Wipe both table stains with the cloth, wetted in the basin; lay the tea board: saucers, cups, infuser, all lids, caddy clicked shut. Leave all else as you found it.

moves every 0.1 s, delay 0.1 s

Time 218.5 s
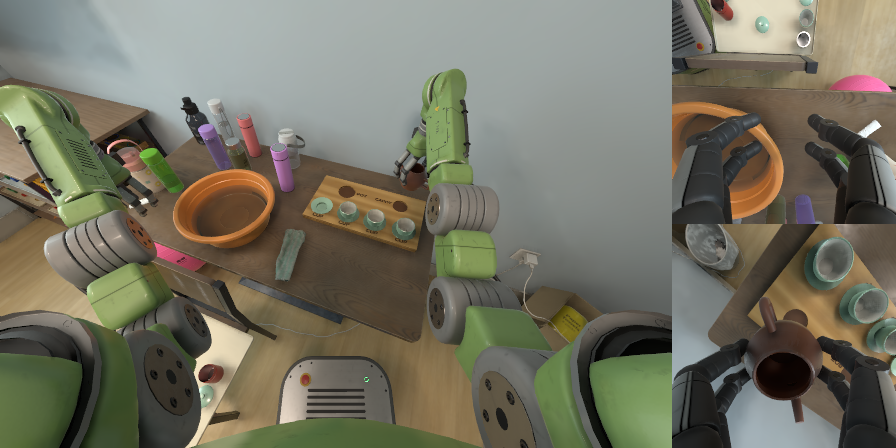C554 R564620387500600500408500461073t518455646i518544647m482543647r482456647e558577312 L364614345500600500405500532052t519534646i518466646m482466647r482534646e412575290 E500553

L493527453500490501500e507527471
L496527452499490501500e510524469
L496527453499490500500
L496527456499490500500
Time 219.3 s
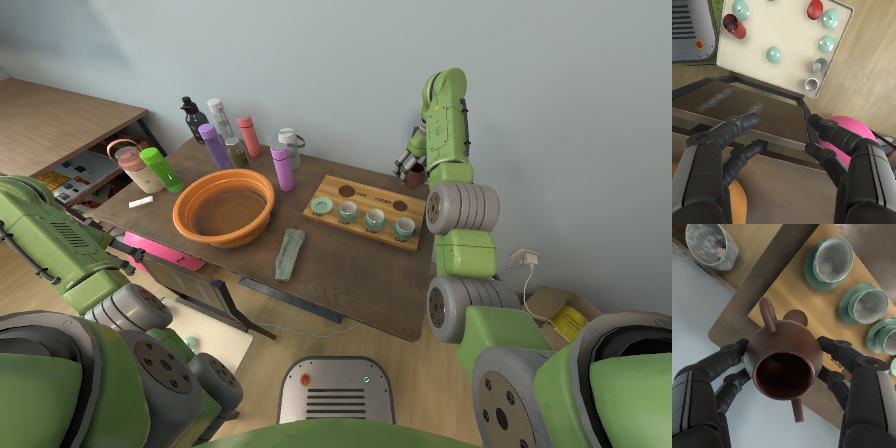C554 R563620387500600500408500461073t518455646i518544647m482543647r482456647e558577312 L359635311499600500400499505052t519534646i518466646m482466647r482534646e418595266 E500553

hold
hold
hold
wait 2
R501498497 L502499499
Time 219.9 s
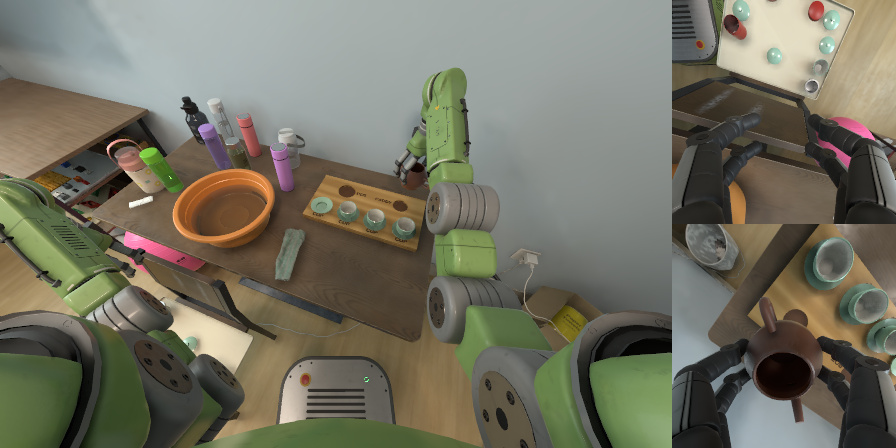C554 R563620387500600500408500461073t518455646i518544647m482543647r482456647e558577312 L359635311499600500400499505052t519534646i518466646m482466647r482534646e418595266 E500553

hold
R501499498
hold
hold
B502504503
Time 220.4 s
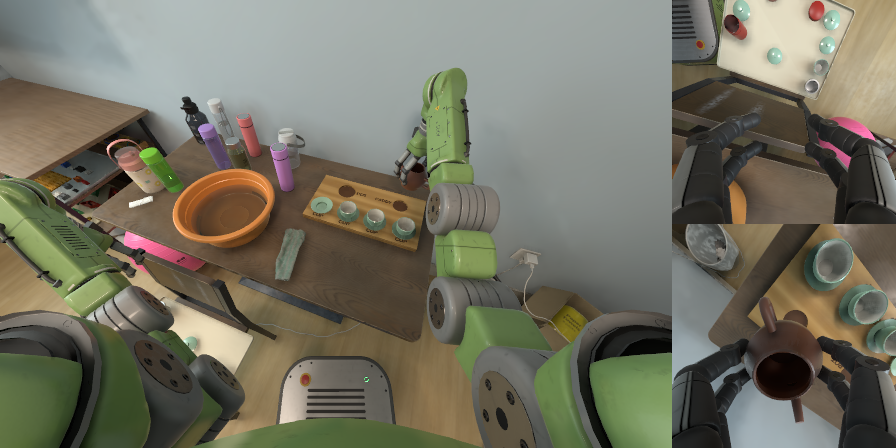C554 R564620387500600500408500461073t518455646i518544647m482543647r482456647e558577312 L359635311499600500400499505052t519534646i518466646m482466647r482534646e418596266 E500553

B507515513
B513529525
B518540534
B519542535
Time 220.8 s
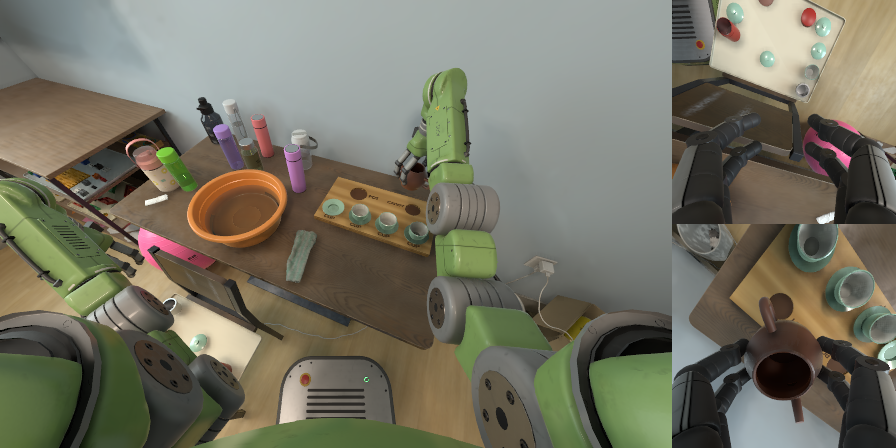C554 R562620387499600501408499461073t518455646i518544647m482543647r482456647e558577311 L358634311498600500400498505052t519534646i518466646m482466647r482534646e418596267 E500553

B516535529
R503498497500500500500 B509521518
hold
hold
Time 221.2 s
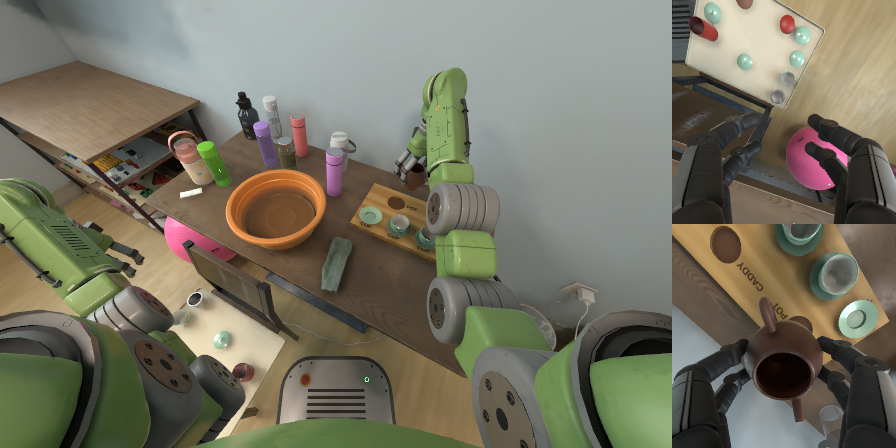C554 R565620386501600500408501461073t518455646i518544647m482543647r482456647e561577311 L361636310500600500400500505052t519534646i518466646m482466647r482534646e421595264 E500553

hold
hold
hold
hold
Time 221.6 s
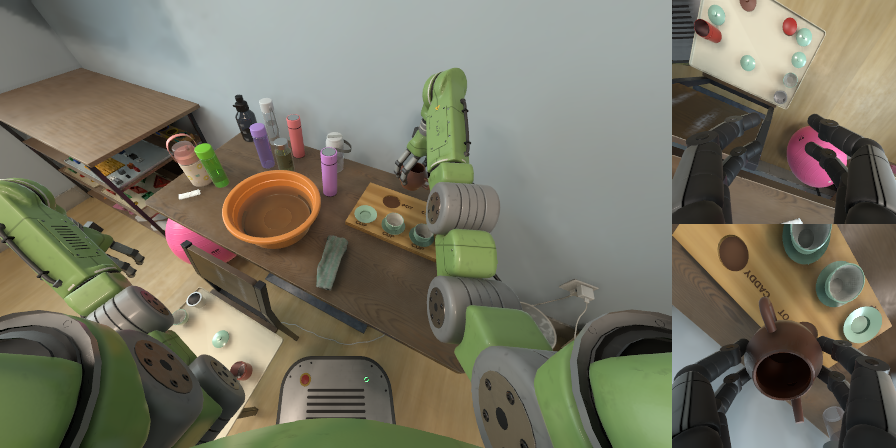C554 R563620387500600500408500461073t518455646i518544647m482543647r482456647e557577312 L359635311499600500400499505052t519534646i518466646m482466647r482534646e417596266 E500553

hold
hold
hold
R502499498
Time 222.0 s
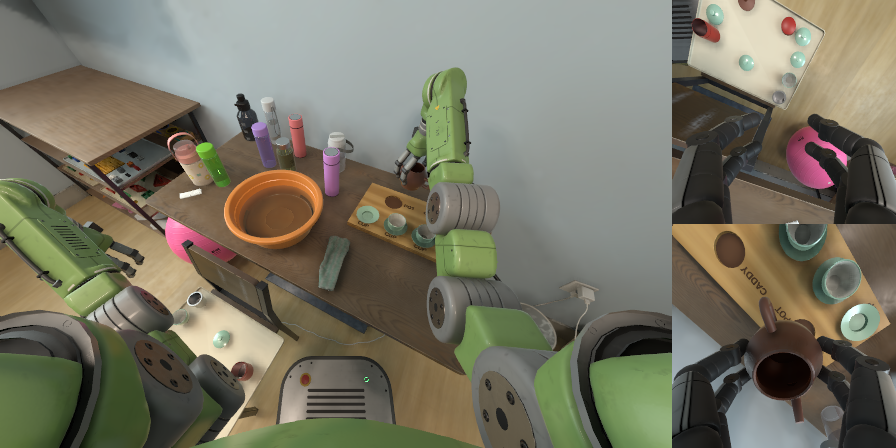C554 R564620387500600500408500461073t518455646i518544647m482543647r482456647e558577312 L359635311499600500400499505052t519534646i518466646m482466647r482534646e418595266 E500553

R497500499500497500500
R491504498500491500500
R487507497500486500500
R487509497500484500500
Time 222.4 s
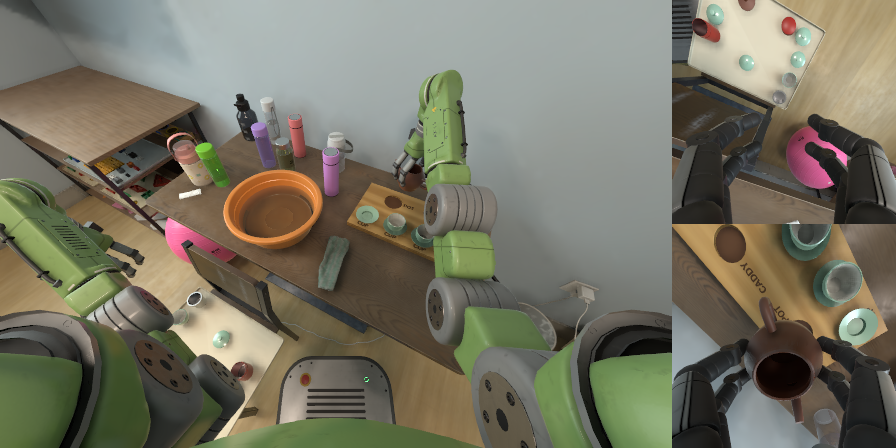C554 R560622386500600500413500450073t518455646i518544647m482543647r482456647e556578311 L359635311499600500400499505052t519534646i518466646m482466647r482534646e418596266 E500553

R488510497500484500500
R489512497500484500500
R491514498501485500500
R493517498500488500500
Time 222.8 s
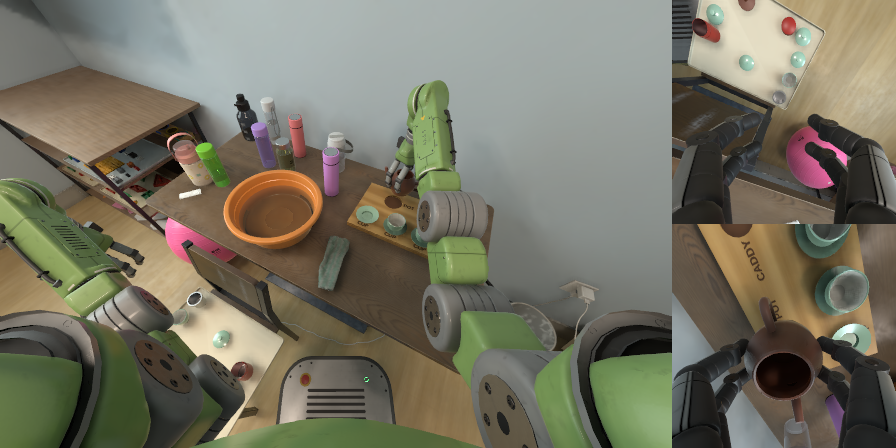C554 R555628386500600500428500431073t518455646i518544647m482543647r482456647e554581310 L359635311499600500400499505052t519534646i518466646m482466647r482534646e418596266 E500553

R495518498500493500500
R498520498
R500517498
R501508498
